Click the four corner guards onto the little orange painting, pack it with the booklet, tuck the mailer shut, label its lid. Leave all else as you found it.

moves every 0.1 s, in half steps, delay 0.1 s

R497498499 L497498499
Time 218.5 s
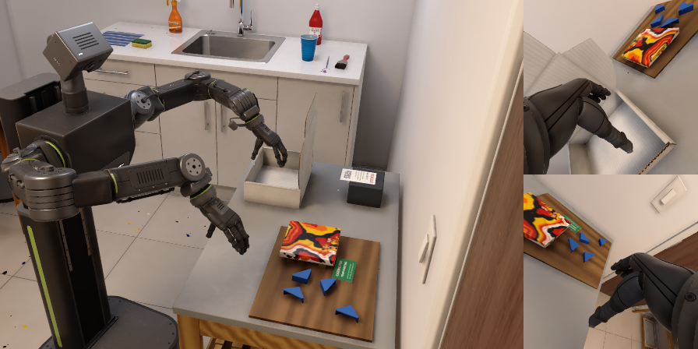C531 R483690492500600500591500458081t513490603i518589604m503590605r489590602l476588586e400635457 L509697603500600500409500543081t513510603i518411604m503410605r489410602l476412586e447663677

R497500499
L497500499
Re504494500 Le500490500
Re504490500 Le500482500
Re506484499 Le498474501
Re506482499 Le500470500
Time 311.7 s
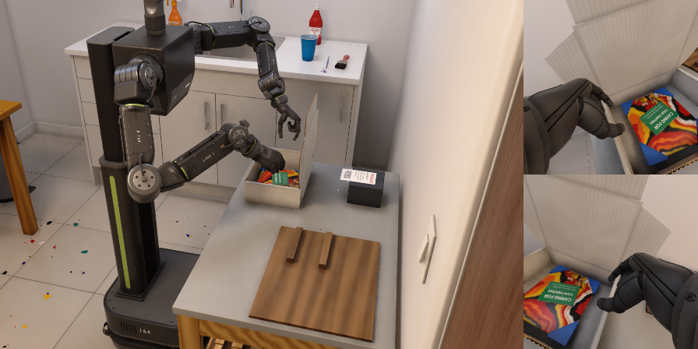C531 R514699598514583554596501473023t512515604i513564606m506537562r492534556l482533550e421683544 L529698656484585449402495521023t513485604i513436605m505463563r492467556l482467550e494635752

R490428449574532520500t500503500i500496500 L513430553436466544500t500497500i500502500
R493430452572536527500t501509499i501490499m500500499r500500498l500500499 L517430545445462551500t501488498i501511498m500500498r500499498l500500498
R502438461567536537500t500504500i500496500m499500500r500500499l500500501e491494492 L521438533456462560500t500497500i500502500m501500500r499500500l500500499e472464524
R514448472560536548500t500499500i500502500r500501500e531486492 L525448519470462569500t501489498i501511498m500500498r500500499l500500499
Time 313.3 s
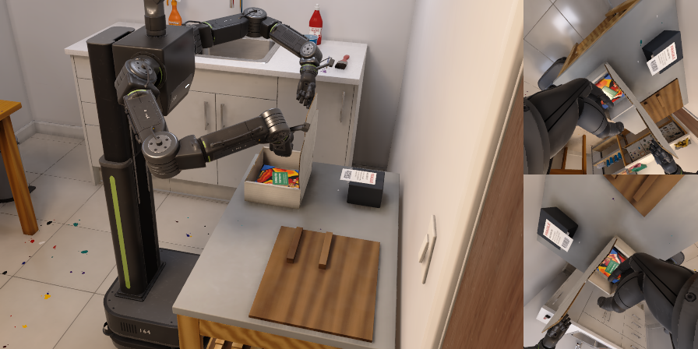C531 R527668587534508594485599497020t512517604i513562605m506537562r492534556l482533550e442652532 L546668660487508401512401490019t512483604i513439605m505464562r492466556l482467550e496625749

R525462494545532567500e537450505 L525462492490468581500e526530469
R525462494544532566500e532466508 L525464492490468579500
R522466495539528557500e528478510 L521468493491472568500
R516474497529522545500e525492511 L515474495494480552500e515520481
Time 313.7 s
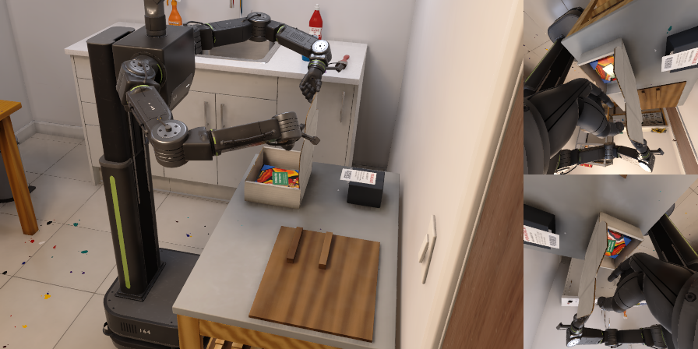C531 R532662586548501587453584525020t512517604i513562605m506537562r492534556l482533550e447645533 L550662658502501400554416500019t512483604i513439605m505464562r492466556l482467550e500629744

R508484499520514529500 L508482498495486535500e510520486
R504490501
R500494500506504506500 L500496500499496509500
hold
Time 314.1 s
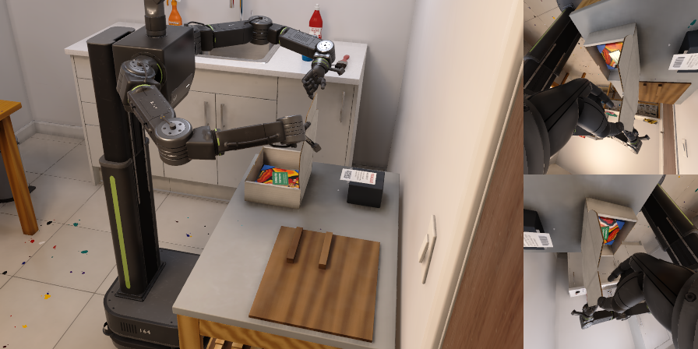C531 R534660585554500584444575536020t512517604i513562605m506537562r492534556l482533550e448645533 L552659658508500400566425505019t512483604i513439605m505464562r492466556l482467550e501631743

hold
R498500501500500500500
L498498501
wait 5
L497498499
hold
hold
R499498509 L495500491499500503500
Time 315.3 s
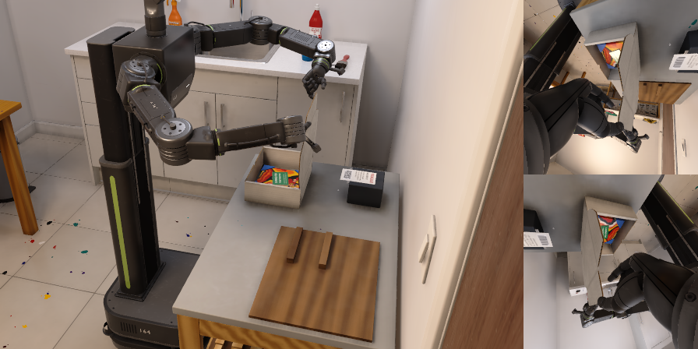C531 R534660585554500584444575536020t512517604i513562605m506537562r492534556l482533550e448645533 L552659657508500400566425505019t512483604i513439605m505464562r492466556l482467550e501631743

R501498516501500502500 L493500483
R505498534 L488500470
R508498546501500504500t500503500i500497500 L485500459499500503500t501497500i500503500
R511498553t500505499i500495499l500500499 L485500452t500495499i500505499
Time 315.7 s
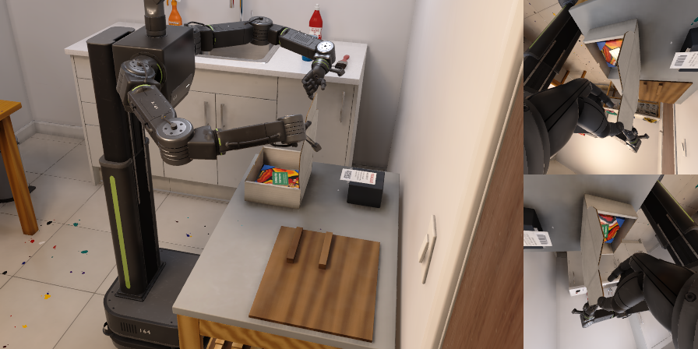C531 R535660589554500584443574536020t512517604i513562605m506537562r492534556l482533550e450646534 L551659654508500400567426506019t512483604i513439605m505464562r492466556l482467550e502631741

R510498549t502517497i502483496m500500498r500500498l500500498 L485500452499498503500t502484496i502515496m500500498r500500498l500500498e510516480
R507498540t500501500i500498500m499500500r499500500l500500499 L488498462t500498500i500503500m500499500r499500500l501500500e508516485
R503498528t501509498i501490498m500500499r500500499l500500499 L489498474t501490498i501510498m500500498r500500498l500500499
R499500517t502519493i503482493m500500497r500500498l500500498 L491498486500500500500t501482493i502517493m500500497r500500498l500500498
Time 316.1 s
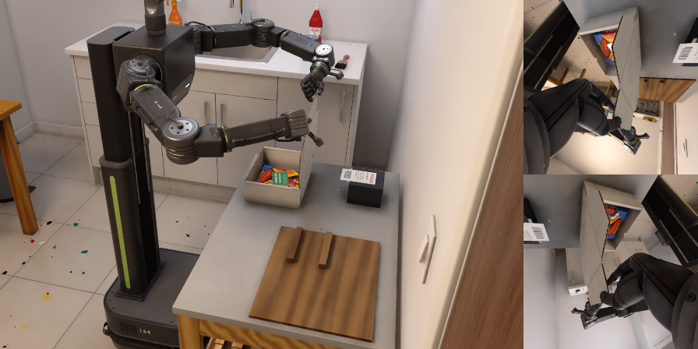C531 R537660596554500584443573537006t513526603i514553604m505537561r492533555l482533549e453646536 L549660647509500400568427506006t513474603i514447604m505463562r492466555l482467549e503633739

R499498509t504534483i506468481m500500497l501500498 Lt504466482i506532481m500500497l500500498
Rt503531483i504470481m500500497r500500498 Lm500500497r500500498l501500498
Rt502531482m500500497r500500498l501501498 Lt503471483i506527483m500500497r500500498l501499498
R497502503499500496500t501531481r500500498 L497502499501502496500t502471483r500500498
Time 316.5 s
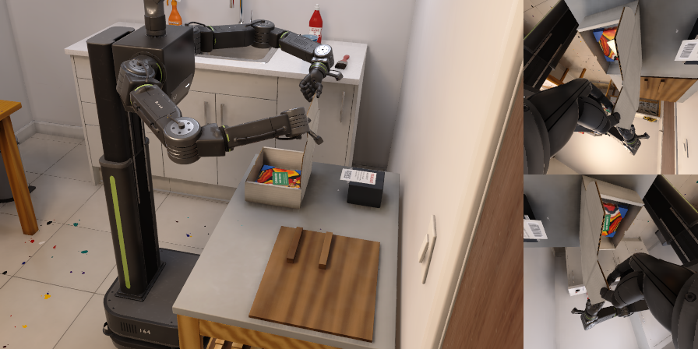C531 R536660597554500584442573537000t516532602i515544602m505537558r492533553l483533547e453646537 L549659646509500400568427506000t516467601i514455602m505463558r492466552l482467547e503633739

R493502504495498491500t502532481i506474484m500500497r500500498l500500498 L494502500501502489500t501470483i506527483m500500497r500500498l500500498
R487506504490496482500i506474483r500500498l500500498 L486506502501504479500t501469482i506528482r500500498l500500498
R481508506485494473500 L480508504501506470500m500500498r500500498
R477512507481492468500t501533479i506474482m500500498r500500498l500501498 L476512504500508462500
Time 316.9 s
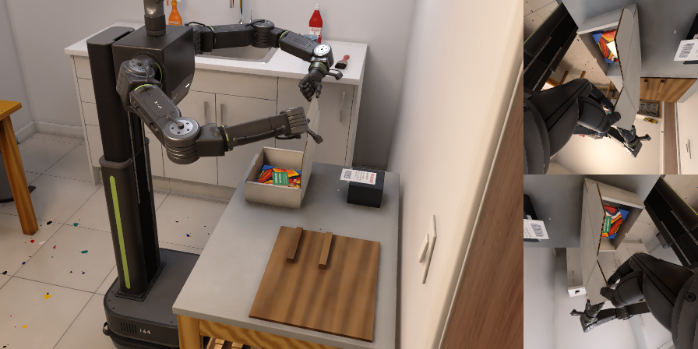C531 R535660598553500585446577533000t516532602i514543602m505537555r492533550l482534545e451646536 L548660647507500400563423504000t516467602i514456603m505463555r492466550l482467545e502633740

R475514508480492464500 L476514504502508460500t501469481m500499498r500499498l500499499
R475518508480492464500 L476518504501508458500
R475520508480492464500m500501499r500501499l500501499 L476520504502508460500
R475522508480494464500 L476520504501506458500
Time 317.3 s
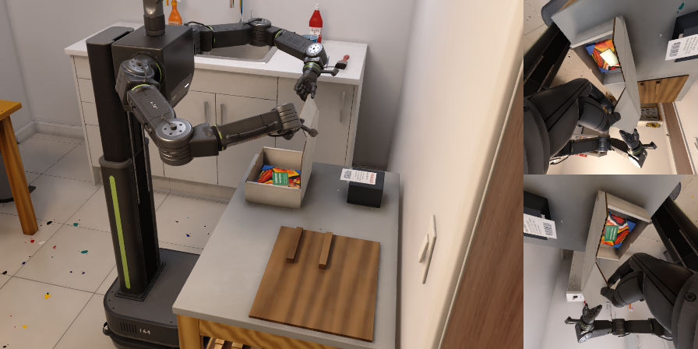C531 R532662598549500587461589522000t515532602i514543602m505537553r492533548l482534543e447646533 L544662648502499400545411502000t515467602i514457602m505462553r492465548l482466544e499633745

R475522508479494463500 L476520504501504458500
R477524507479496463500 L478522503501504458500r499499499l500499499
R480526509479496461500t503531480r499501499e468500485 L478526503500504456500
R482530508477496455500e466502486 L482530502500504449500
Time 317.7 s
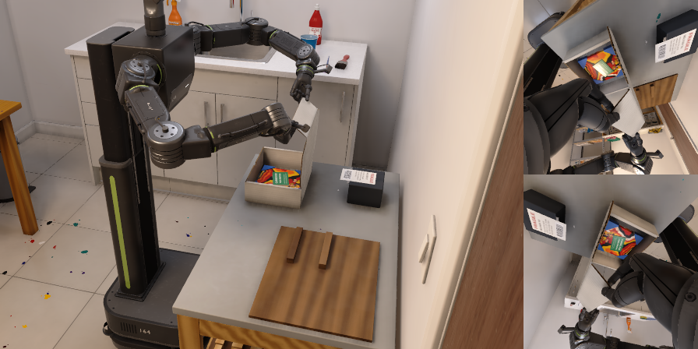C531 R528665599547500588479597511000t514533602i514543602m505538553r492534548l482535543e442647530 L540665648500500400524403500000t514466602i514456603m505462553r492465547l482465543e496634749

R485534507473496448500e466500486 L484534501500502441500
R489538506471498442500e464504486 L489538499500500435500
R493540504468502439500e467508490 L491540499501498430500
R497538503467504437500t504530482r500501500 L497540499500496429500e489498512
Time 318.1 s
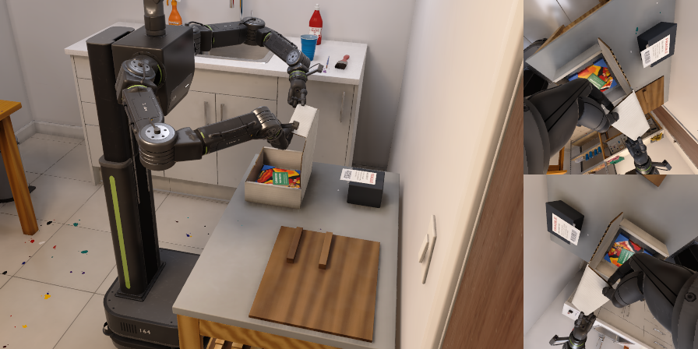C531 R526671600546500589507600496000t513534601i514543602m505538553r491535547l482535543e436647528 L538671649499500400493400500000t513465602i514456603m505462553r491465547l482465543e493635753

R501536502467506437500 L501538497500494429500e494498506
R505534503468510441500 L505534496501490432500e495514504
R509532501469512445500t505528483i507472480 L506532492501488439500e490552503
R513528502471516449500 L510528491502486442500i506528480r500499500e482590502
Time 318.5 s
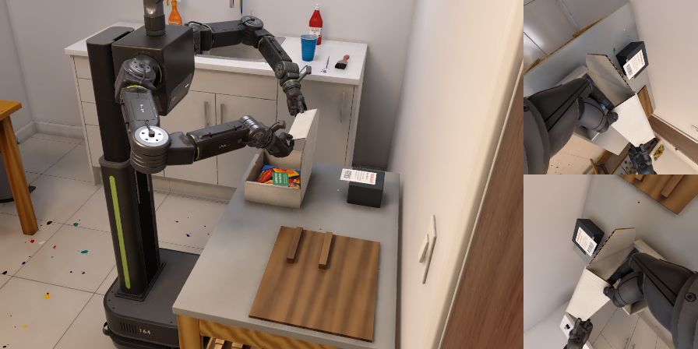C531 R527677599549501587538590477000t512536601i514544603m505538553r491536547l482535543e432649528 L539677649503501400456410498000t512464601i514456603m505462553r491465547l482465543e491637754

R517526501472518452500e487578523 L514524491503482444500t506473483e473616496
R518520503476518459500e486586530 L517520493502482453500e472614492
R515514501482516470500e488582529 L515514493501482464500e474598490
R511508501488512481500 L511508496501488477500e482568489
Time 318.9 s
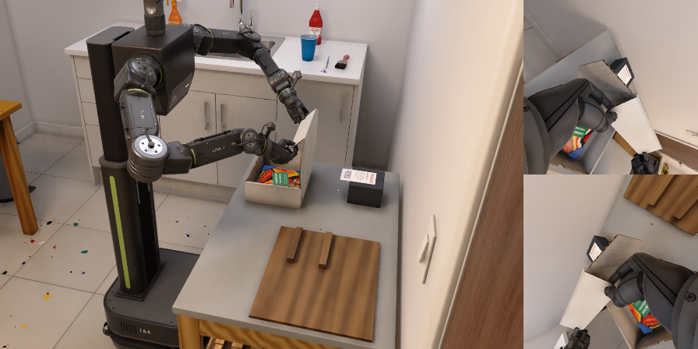C531 R530681599557501582556573461000t511536601i514544603m505538553r491536547l482535543e430660531 L542681648511501401433426492000t511463600i515455603m505462553r491464547l482465543e487653754

L506504498500492487500e489540491
hold
hold
Lt508475485i507529479
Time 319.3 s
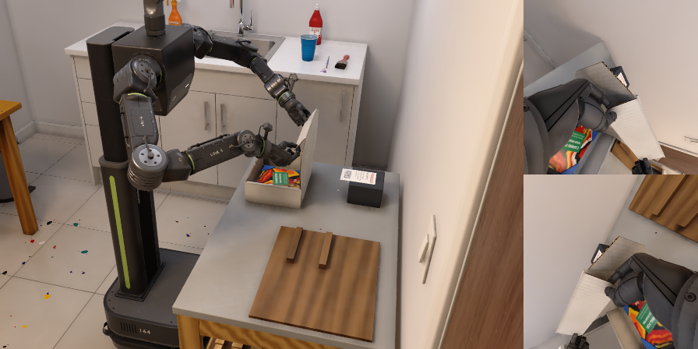C531 R531682598560501580558568456000t511537600i514544603m505538553r491536547l482535543e429664532 L543682647515500401428431489000t511463600i515455603m505462553r491464547l482465543e486657754

hold
R497500505503500501500t508526484i507471479 L497498499499500503500
R493496504507496508500e502498499 L494494500499502511500
R489488506512492519500e504484492 L488488502497508522500e508478504
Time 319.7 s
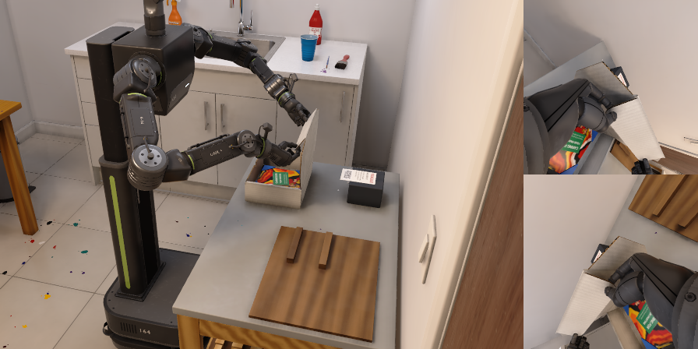C531 R531682599560500580558569457000t511536601i514544603m505538553r491536547l482535543e429664532 L543681647515500401429430489000t511463600i514455603m505462553r491464547l482465543e486657754

R482480508521486533500 L480480504496514539500e509460510
R477470507529484545500t505517492i504481489 L477472506494518554500t505484492i504519489e514446510
R475464508534482554500t501503499i501496499 L477464505494518565500t501497499i501504499e517440507
R477458507536484558500t500499500i500501500 L478458503494516567500t500501500i500499500e519448500
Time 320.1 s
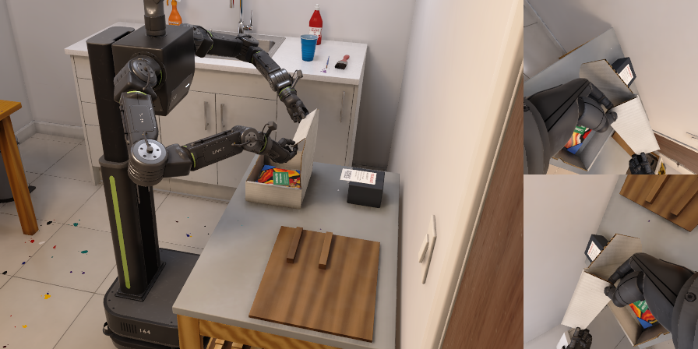C531 R528678599554501584543585471000t511536601i514545604m505538553r491536547l482535543e431656530 L540678648508501400449414495000t512464601i514455603m505462553r491464547l482465543e487650755

R481458506535486556500t500499500i500501500 L482458502496514564500i500499500
R487462504531488549500t500499499i500501499 L485462501495512556500t500501500i500499500
R490470503523490539500t500498500i500501500 L490468501496510546500t500502500i500498500
R492476501517494528500t500490502i499508501m500500502r500499502l500499501 L492476502498508532500t500510502i499492501m500500502r500500501l500501501
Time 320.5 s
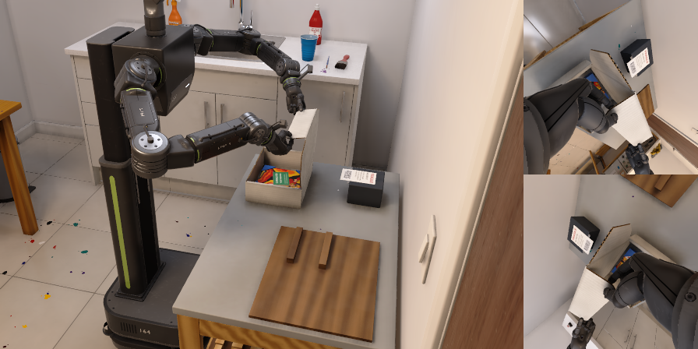C531 R526673600548500588519598489000t511533601i514548604m505538553r491536547l482535543e434652529 L538673649502500400479402500000t511467601i514452604m505462553r491464547l482465543e490645755

R493484498510496518500t501486503i499512501m500499505r500498505l500498504 L495482504499504521500t501514503i499488501m500501506r500500503l501502504
R494488487t501489503i499509501 L498488513t501510503i499492501r500501503
R490492470499496496500t501492502i499506501m500498504 L506492532499504496500t501508501i499494500m500500502r500502505l500501502
R486494450490494482500m500500505r500500502l501499502 L512494551502506480500m500501503r500501503l500501502
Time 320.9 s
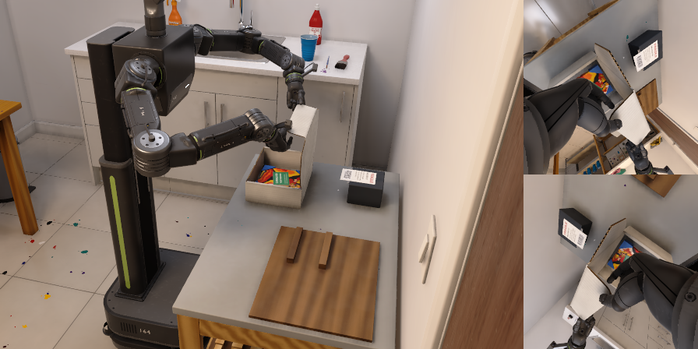C531 R525671598546500589512599494015t512520604i513558605m505537558r491534552l482533546e434651528 L538670651500500400487401500014t512479604i513442605m505463558r491465551l482467546e489644755

R485494433477490469500m500500504r500500502l501499502 L517494566507510462500i500498500m500501503r500500503l500501502
R485492429464484459500i500501500m500500502l501499502 L520492569514516447500t500502501m500500504r500500502l501501502
R491488434450478455500m500500502r500500502 L522490562524522438500m500500502
R496486442438472453500r500500502l500500501 L524486553534528430500r500500501l501500502
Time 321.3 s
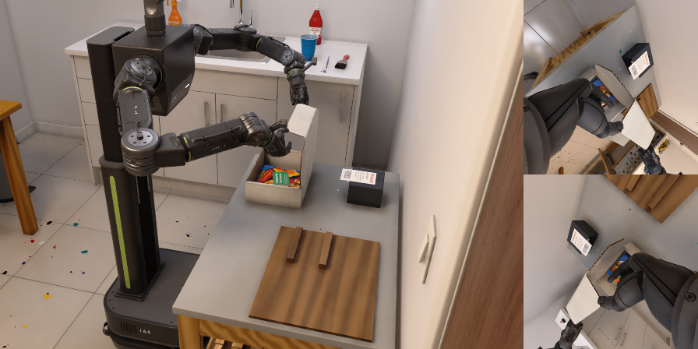C531 R523670588540507591531593479017t512518605i513560605m505536561r492534554l482532549e427648526 L541670661493507400463407497018t512482604i513440605m505464561r492466554l482468548e484643760

R501484451430470453500 L522484543539530426500m500500501r500500501l500500501
R503482457426470453500 L521484539543530425500
R502482460424470453500l500501501 L520482536544530423500l500499501
R502484461426470453500 L519484534544530423500r500501501
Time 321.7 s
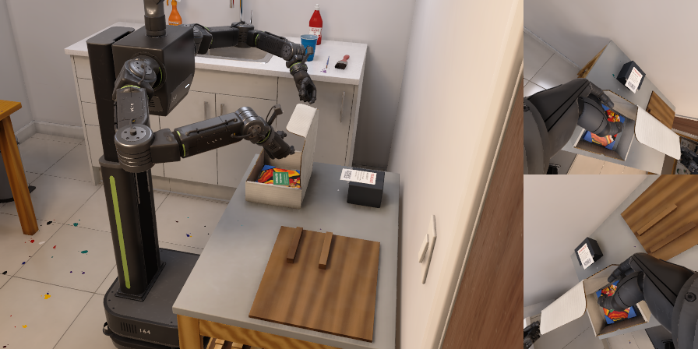C531 R523668580530534589558567455018t512518605i513561605m505536563r492534555l482532549e425645525 L545668668484533407428432488018t512482605i513440605m505464562r492466555l482468549e483640762

R505490465428468452500 L522490529542532421500e494486506
R514502470433466448500 L525500519536534423500e497492503
R524516477438464444500 L532516508530536423500
R529528484447464448500 L534526500523536429500
